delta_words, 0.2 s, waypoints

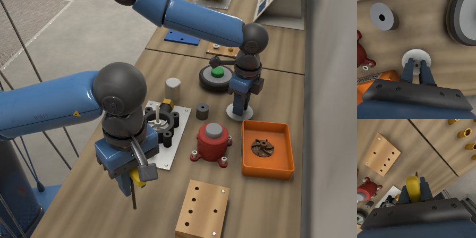R -77 552 400, 0 100 0, -79 0 -61, 22. L 185 688 759, 0 100 0, 55 0 83, 20. Base. Camera 711, 1 70 72, 100 -2 0

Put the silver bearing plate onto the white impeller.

R right 0 close 22 L left 15 up 20 near 5 close 20 B500500500
